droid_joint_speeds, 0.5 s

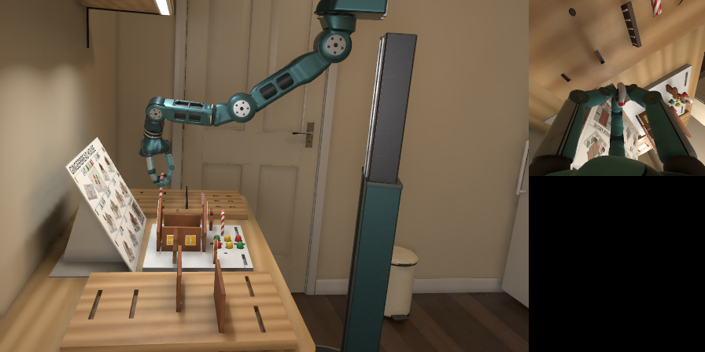R joints -12 46 46 -20 -81 -130, 590 94 116, -28 12 -95, -74 60 29, 4, tips 0 -10 152, 7 4 152, -11 6 152. Torso joints 816. Base. Camera 64 1557 513, 12 -97 -22, -99 -14 7

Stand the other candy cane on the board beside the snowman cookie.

[-0.17, -0.01, 0.20, 0.31, -0.52, 0.97, 1.00, 0.000, 0.000, 0.000, 0.002, 0.003, 0.002, -0.003, -0.001, 0.000, 0.000, 0.000, 0.000, 0.000]
